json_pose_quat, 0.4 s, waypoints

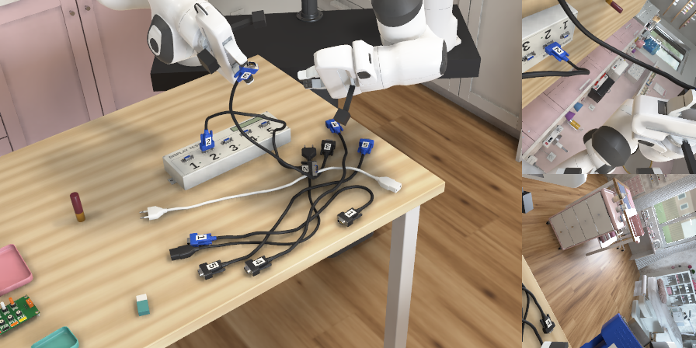R 825 -155 1134, 71 62 -33, 48 -9 87, 54. L 742 -32 1051, -9 -98 -19, 60 -21 77, 36. Camera 2045 -56 1852, -78 -5 -63, -2 100 -6
{"right": {"position": [0.825, -0.155, 1.134], "rotation": [0.131, 0.477, 0.660, 0.565], "gripper": 0.054}, "left": {"position": [0.742, -0.032, 1.051], "rotation": [0.589, 0.741, 0.218, -0.236], "gripper": 0.036}}

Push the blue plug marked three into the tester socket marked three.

{"right": {"position": [0.814, -0.117, 1.128], "rotation": [0.133, 0.427, 0.690, 0.568], "gripper": 0.044}, "left": {"position": [0.754, -0.032, 1.064], "rotation": [0.604, 0.658, 0.311, -0.326]}}
